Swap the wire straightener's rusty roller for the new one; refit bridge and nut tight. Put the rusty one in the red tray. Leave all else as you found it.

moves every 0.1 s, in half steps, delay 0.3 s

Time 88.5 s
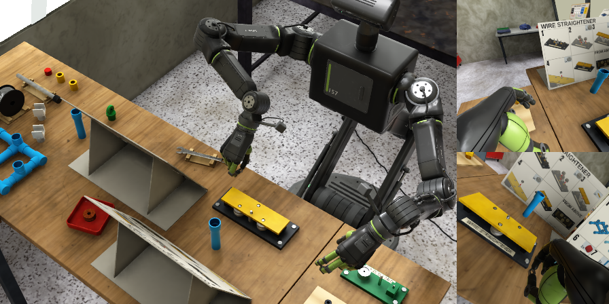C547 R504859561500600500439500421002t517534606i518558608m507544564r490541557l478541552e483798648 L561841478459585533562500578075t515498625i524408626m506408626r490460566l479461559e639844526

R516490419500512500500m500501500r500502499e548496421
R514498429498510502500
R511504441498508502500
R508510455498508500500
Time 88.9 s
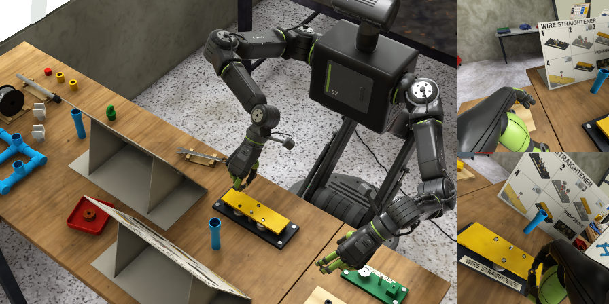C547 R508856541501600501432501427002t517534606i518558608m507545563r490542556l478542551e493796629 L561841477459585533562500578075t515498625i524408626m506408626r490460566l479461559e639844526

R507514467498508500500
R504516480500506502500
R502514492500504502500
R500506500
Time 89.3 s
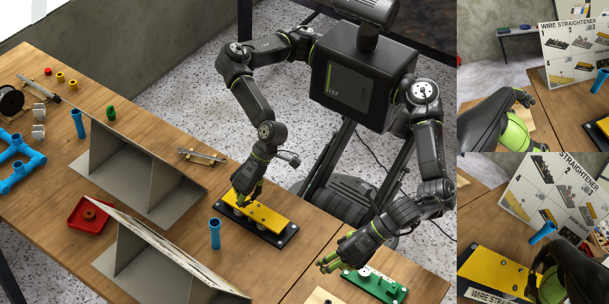C547 R511859529500600501427501432002t517534606i518558608m507545563r490543556l478542551e500799618 L562841477459585533562500578075t515498625i524408626m506408626r490460566l479461559e639844526

hold
hold
R500498502498500500500
R500502502498500498500
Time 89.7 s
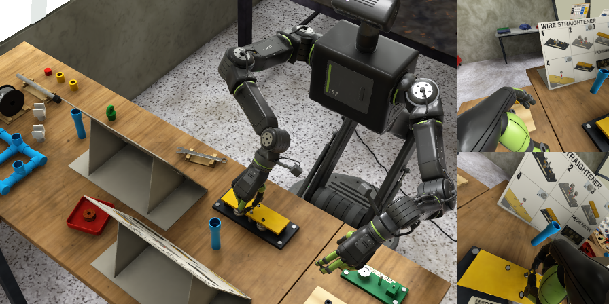C547 R511860528500600501426500433002t517534606i518558608m507545563r490543556l478542551e501800617 L561841478459585533562500578075t515498625i524408626m506408626r490460566l479461559e639844526

R497506503497500495500
R497506503497500495500
R499506504497500495500
R499506504499500496500
R499506504499500496500
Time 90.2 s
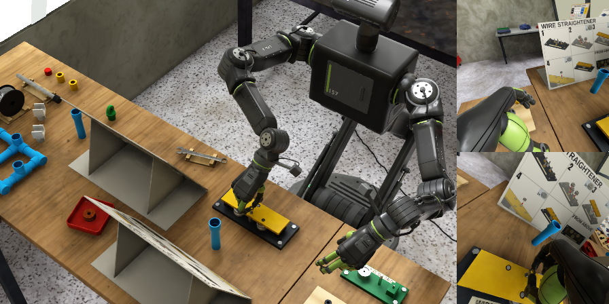C547 R511861528502600499426501433002t517534606i518558608m507545563r490543556l478542551e500801617 L562841477459585533562500578075t515498625i524408626m506408626r490460566l479461559e639844526

hold
R500500502
R500500502
R502502502
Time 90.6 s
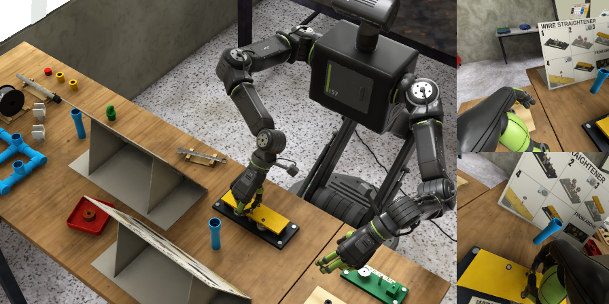C547 R511863528505600498426503433002t517534606i518558608m507545563r490543556l478542551e499802618 L561841477459585533562500578075t515498625i524408626m506408626r490460566l479461559e639844526

R501502504
hold
R499500504
R500500502t501506498i502493496
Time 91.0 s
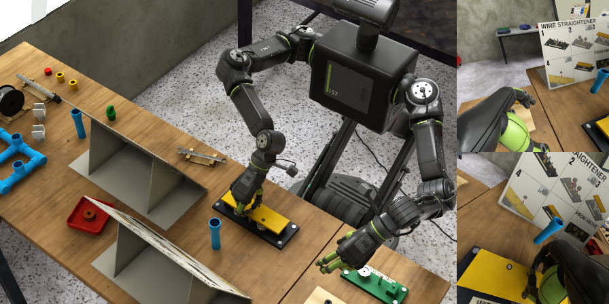C547 R511864528505600498426503433002t517534606i518558608m507545563r490543556l478542551e499802618 L562841477459585533562500578075t515498625i524408626m506408626r490460566l479461559e639844526

R500502502
hold
R500502502
R500504502
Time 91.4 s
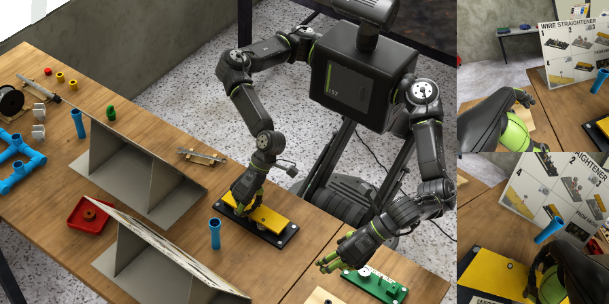C547 R511864528505600498426502433002t518534606i519558608m507545563r490543556l478542551e499803618 L562841478459585533562500578075t515498625i524408626m506408626r490460566l479461559e639844526

R500498502
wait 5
Rt500505498i500495497
Rt500502499i500498499
Rt500499500i500501500
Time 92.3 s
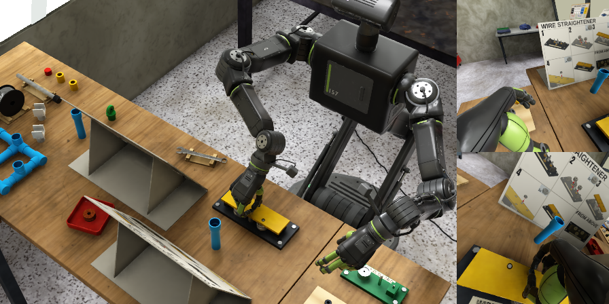C547 R511864528505600498426503433003t518534606i519557608m507545563r490543556l478542551e499803618 L562841477459585533562500578075t515498625i524408626m506408626r490460566l479461559e639844526

Rt500497501i500503500
Rt500496500i500504500
hold
Rt500500499i499503500m500499504r500499502l500499501
R493500515501500504500t500501500m500499506r500498506l501498505
R484504527504500511500m500500506r500499504l500499503
R482502518502500509500m500500506r500497504l501498504
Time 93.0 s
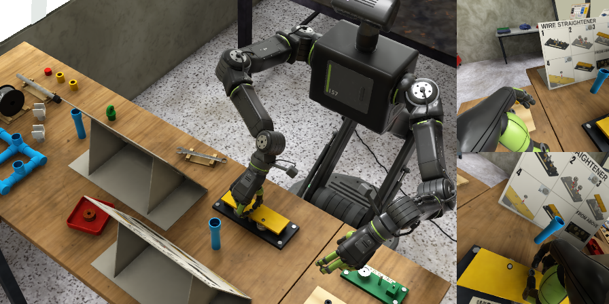C547 R511864528505600498426503433008t518530606i519561608m507545563r490543556l478542551e499803618 L562841477459585533562500578075t515498625i524408626m506408626r490460566l479461559e639844526

R485500501m500499505r500498504l501498503
R508500471
R536500447m500500502l500500502
R547498465r500501502
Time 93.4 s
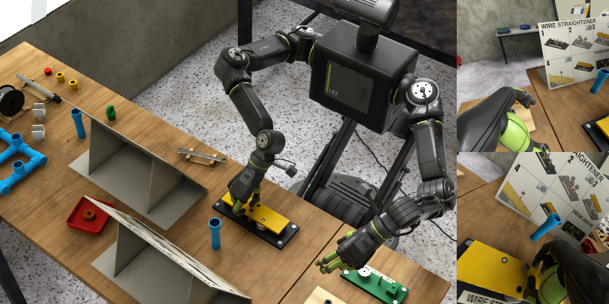C547 R508865531500600500426500433008t518531606i518563608m507544571r490540562l479539556e498802619 L562841478459585533562500578075t515498625i524408626m506408626r490460566l479461559e639844526

R542496495
R504500538t502501499l500501501
R469498565
R455496545500500500500
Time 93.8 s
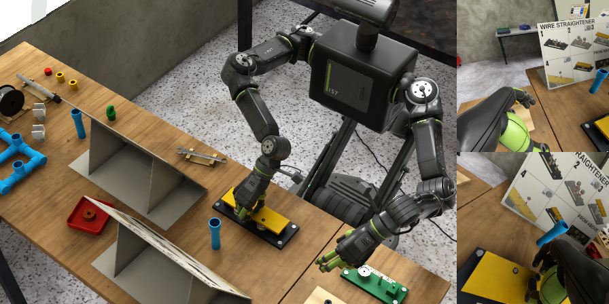C547 R514865525500600500426500432008t517530607i518563608m507544574r490540565l479539559e504803613 L562841478459585533562500578075t515498625i524408626m506408626r490460566l479461559e639844526

R464498506i500495498
R496496462
R532500439
R545500463
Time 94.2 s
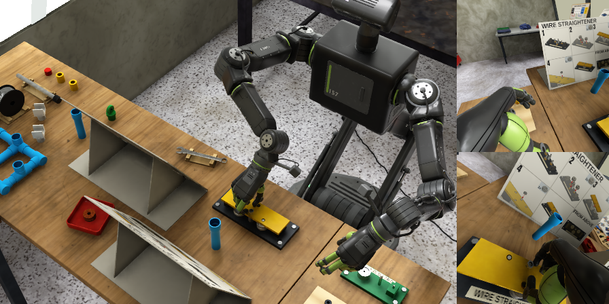C547 R509865532500600500426499433008t518531606i518563608m507544574r490540566l478539559e498802619 L561841478459585533562500578075t515498625i524408626m506408626r490460566l479461559e639844526

R539498498t505504499
R505498542
R469496567
R453496545
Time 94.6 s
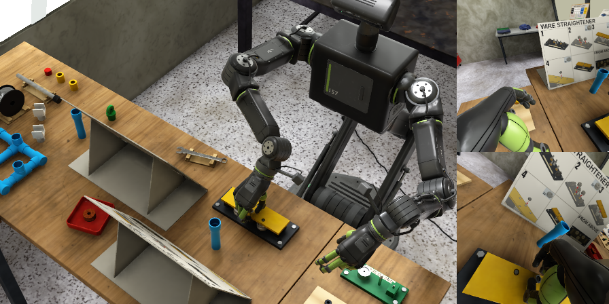C547 R514865524500600500426500432008t517530607i518563607m507544574r490540566l478539559e504803613 L562841477459585533562500578075t515498625i524408626m506408626r490460566l479461559e639844526

R455500509
R496496464i500498500
R534498440
R545500461
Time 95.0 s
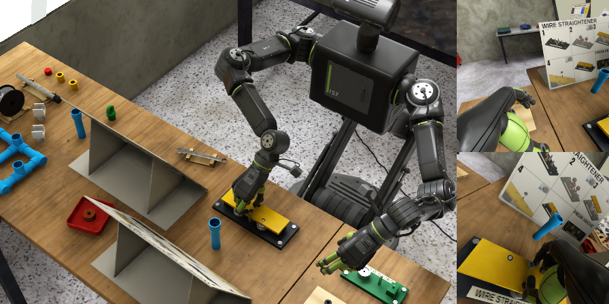C547 R509865532500600500426500432008t518531606i518563608m507544574r490540566l478539559e498802619 L561841478459585533562500578075t515498625i524408626m506408626r490460566l479461559e639844526

R542500495
R504502540
R467496564
R455494545
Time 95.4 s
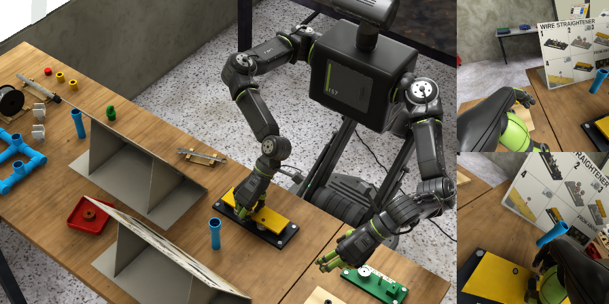C547 R514865525500600500426500432008t517531607i518563608m507544574r490540566l478539559e504803613 L562841478459585533562500578075t515498625i524408626m506408626r490460566l479461559e639844526

R457498511
R496496464
R534498438
R547500461
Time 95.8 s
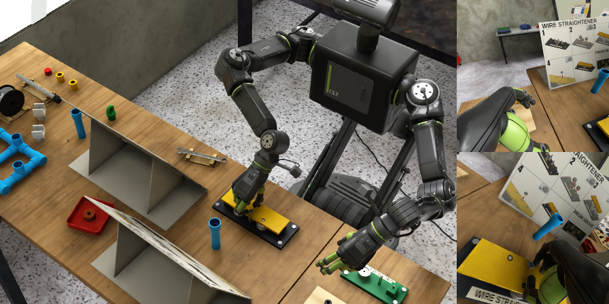C547 R509865532500600500426500432007t518531606i518563608m507544574r490540566l478539559e498802620 L561841478459585533562500578075t515498625i524408626m506408626r490460566l479461559e639844526

R546500494t508503499
R507502534t505502499
R470498563t501500500
R453496547
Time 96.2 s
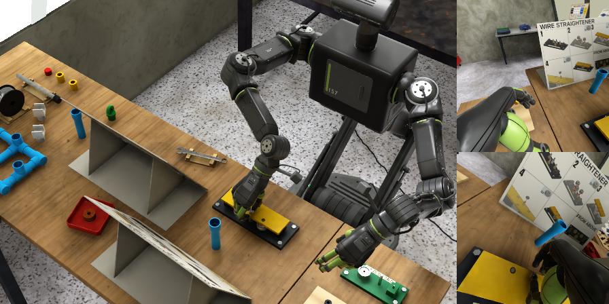C547 R514865525500600500426500432008t516530607i518563608m507544574r490540566l478539559e504803613 L561841478459585533562500578075t515498625i524408626m506408626r490460566l479461559e639844526

R461498510i500495498
R496496462
R532498437
R545498463
